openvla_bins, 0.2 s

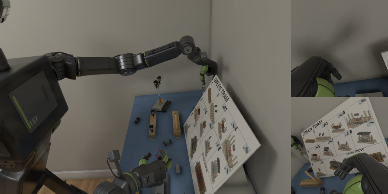R 35 199 670, 14 -17 97, 99 -7 -15, 30, tips 15 24 124, 24 69 125, 6 69 126, -10 40 66, -21 39 59. L 310 -80 961, 13 86 50, -93 28 -23, 25, tips 17 -18 126, 15 -73 125, 6 -44 74, -9 -40 66, -21 -39 59. Base. Camera 635, -14 -86 -49

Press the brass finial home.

127 128 128 128 128 128 80 128 128 128 128 128 128 128 128 128 128 128 128 128 128 128 126 124 126 128 128 128 64 126 126 127 128 128 128 128 128 128 128 128 128 128 128 128 128 128 128
